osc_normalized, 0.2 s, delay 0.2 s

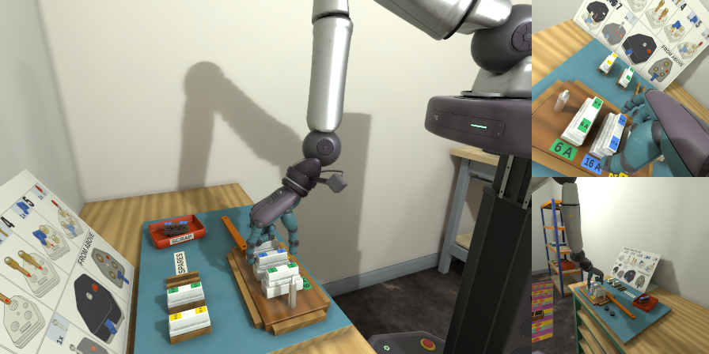R 515 51 841, 0 0 -100, 96 27 0, 52, tips 16 1 124, 15 92 125, 6 44 67, -10 41 58, -22 40 53. Camera 566 554 1180, -8 -94 -33, -100 8 -1

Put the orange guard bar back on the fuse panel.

[-0.001, -0.001, 0.090, 0.000, 0.000, 0.000, -0.04, 0.000, 0.000, 0.000, 0.000, 0.000, 0.000, 0.000, -0.005, 0.008, 0.000, 0.001, 0.010, 0.003, -0.004, 0.006]
